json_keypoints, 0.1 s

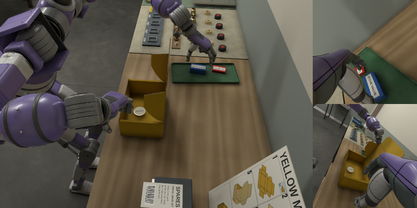R 342 -364 201, 5 17 -98, 31 93 18, 62, tips 15 9 124, 21 86 125, 4 85 125, -13 86 121. L 615 130 66, 0 0 -100, -99 15 0, 87, tips 15 4 124, 24 -97 125, 6 -97 125, -10 -40 66. Base. Camera 504 -894 813, -5 70 -71, 100 9 1
{"right": {"points": [335.4, -384.3, 319.0, 329.3, -402.1, 193.6, 354.5, -325.9, 208.2], "thumb": [15.4, 8.8, 124.1], "index": [20.9, 85.7, 125.1], "middle": [3.8, 85.2, 125.2], "ring": [-12.7, 86.2, 121.5]}, "left": {"points": [615.4, 129.3, 185.7, 562.7, 137.4, 65.7, 668.1, 121.7, 65.7], "thumb": [15.3, 4.1, 124.4], "index": [24.2, -97.5, 125.2], "middle": [6.0, -97.4, 125.3], "ring": [-9.9, -40.1, 66.1]}, "base": [0.0, 0.0, 0.000]}

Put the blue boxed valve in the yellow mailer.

{"right": {"points": [335.4, -384.4, 319.0, 329.2, -402.3, 193.6, 354.5, -325.7, 208.2], "thumb": [15.5, 9.1, 124.2], "middle": [4.5, 85.8, 125.4], "ring": [-12.9, 86.3, 121.3]}, "left": {"points": [614.7, 128.8, 163.7, 562.2, 136.8, 43.7, 667.8, 121.0, 43.8], "thumb": [15.3, 4.2, 124.4], "index": [24.1, -97.4, 125.1], "middle": [6.0, -97.8, 125.3], "ring": [-9.9, -40.1, 66.2]}, "base": [-0.1, -0.2, 0.000]}
